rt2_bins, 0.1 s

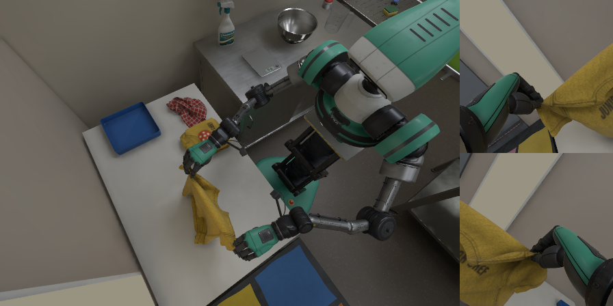R 677 -127 1130, 59 10 -80, 79 14 59, 0, tips 12 42 124, 21 51 126, 1 51 126, -13 47 122, -28 49 109. L 674 166 1128, 58 -9 -81, -80 14 -59, 0, tips 11 -43 124, 21 -48 125, 2 -51 126, -12 -47 122, -27 -49 110. Base. Camera 752 169 1916, -27 -34 -90, -84 55 5

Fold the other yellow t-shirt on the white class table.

0 122 128 122 128 128 128 255 128 128 128 128 128 128 128 128 128 128 128 128 128 128 128 122 128 122 128 128 128 255 128 128 128 128 128 128 128 128 128 128 128 128 128 128 128 128 128 128
